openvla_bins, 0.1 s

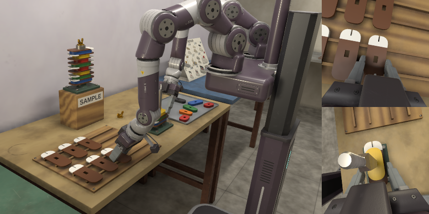R 3 9 1324, -31 95 -10, -85 -23 48, 57. L -152 171 1046, -50 66 56, 54 -26 80, 49. Base. Camera 1347, 7 -93 -35

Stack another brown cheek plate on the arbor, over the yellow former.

128 127 128 128 128 128 154 128 127 128 128 128 129 106 128 128 128
